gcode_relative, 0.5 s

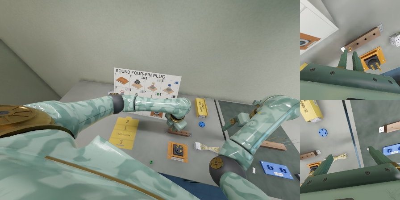R 500 -256 136, 0 0 -100, 25 -97 -1, 110. L 398 41 65, 0 0 -100, -47 -88 0, 17. Base. Head 28 50. Camera 116 36 621, 56 30 -77, 47 -88 0

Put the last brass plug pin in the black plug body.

T2 G91 G1 X0.3 Y-0.2 Z-25.7
